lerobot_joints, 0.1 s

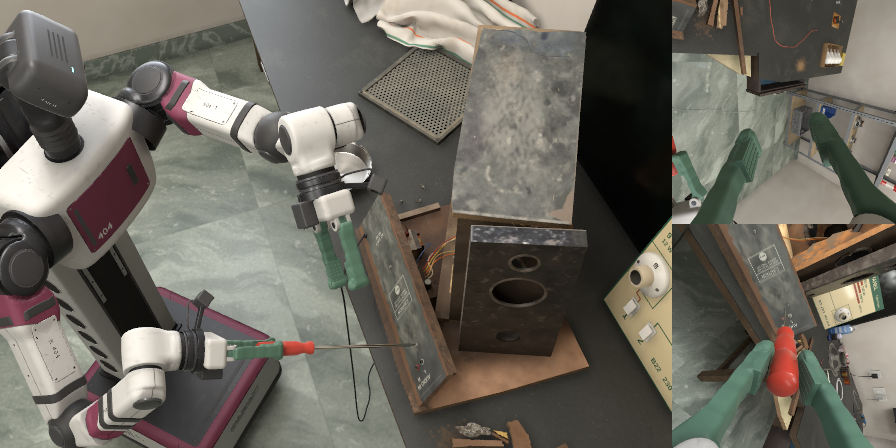R joints 26 30 120 -125 75 122, 487 -104 194, 68 59 -44, 67 -25 69, 21. L joints 93 14 51 -138 91 96, 615 -41 417, 54 -54 -64, 66 -19 72, 48. Torso joints 648. Camera 933 -522 1349, -33 48 -81, 88 46 -8
{"right_j1.pos": 26.2, "right_j2.pos": 29.5, "right_j3.pos": 119.6, "right_j4.pos": -125.3, "right_j5.pos": 75.3, "right_j6.pos": 122.5, "right_grip.pos": 21, "left_j1.pos": 92.7, "left_j2.pos": 13.9, "left_j3.pos": 50.6, "left_j4.pos": -137.6, "left_j5.pos": 91.0, "left_j6.pos": 96.3, "left_grip.pos": 48, "t1.pos": 648.5}

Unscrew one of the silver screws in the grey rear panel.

{"right_j1.pos": 26.7, "right_j2.pos": 28.2, "right_j3.pos": 118.7, "right_j4.pos": -126.2, "right_j5.pos": 75.8, "right_j6.pos": 115.7, "right_grip.pos": 0, "left_j1.pos": 92.7, "left_j2.pos": 14.1, "left_j3.pos": 49.8, "left_j4.pos": -137.3, "left_j5.pos": 90.6, "left_j6.pos": 95.8, "left_grip.pos": 48, "t1.pos": 648.4}
